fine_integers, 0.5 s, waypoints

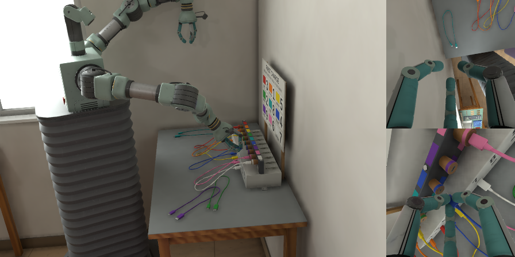R 623 -301 110, 61 -22 -76, -72 25 -65, 7, tips 0 -9 143, 11 5 144, -11 5 144. L 600 177 528, 0 0 -100, 0 -100 0, 30, tips 0 23 147, 20 -11 147, -20 -11 147. Camera -118 -1737 902, 32 86 -39, 93 -37 -7
62299,-30127,10960,-15214,21409,-7876,674,0,-931,14309,1098,548,14414,-1135,529,14411,59989,17652,52793,-31405,-8,26,2961,0,2279,14687,1964,-1131,14674,-1987,-1149,14661

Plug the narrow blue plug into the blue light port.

63378,-30125,11360,-15390,21623,-7674,547,50,-869,14289,-1179,300,13113,1071,305,13107,59924,17666,52746,-31407,-2,35,3052,0,2395,14623,2015,-1176,14672,-2013,-1177,14673
